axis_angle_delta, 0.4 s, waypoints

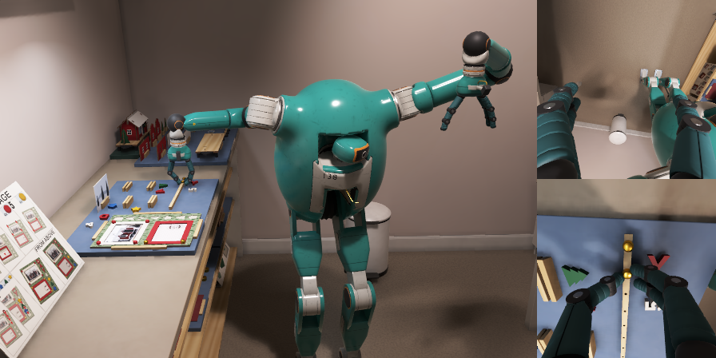R -233 -544 40, -1 -1 -100, 7 100 -1, 9, tips 0 -11 145, 12 13 146, -12 17 147. L 268 348 335, 0 0 -100, 0 -100 0, 126, tips 0 75 145, 12 -74 147, -12 -74 147. Base. Camera 1666 -434 745, -93 11 -35, 13 99 -3

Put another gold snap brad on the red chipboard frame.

right position: 0.9 -0.1 2.6; rotation: -0.60 -0.37 -0.71 0.7; gripper: 0.0; thumb: 0.0 0.6 -0.2; index: 0.0 -0.7 -0.2; middle: 0.0 -0.1 -0.1
left position: 0.0 0.0 0.0
base: 0.0 0.0 0.0
